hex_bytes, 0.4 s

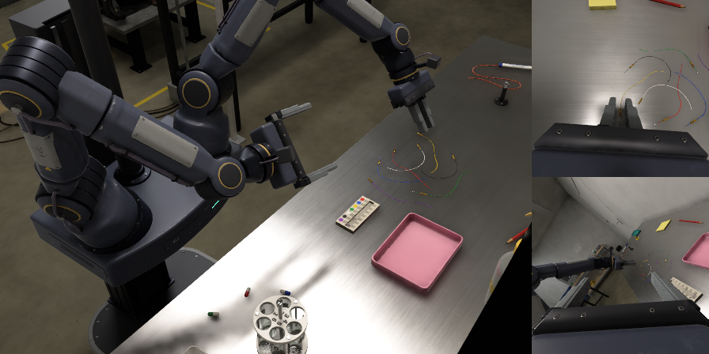R 62 635 797, 76 16 64, 37 70 -61, 110. L 347 822 1065, 39 82 -42, -73 -1 -69, 16. Camera 856, -3 67 74, 100 5 0

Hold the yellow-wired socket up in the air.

7EF80784E7FC81B8380007DE80182181480C7F0DAA
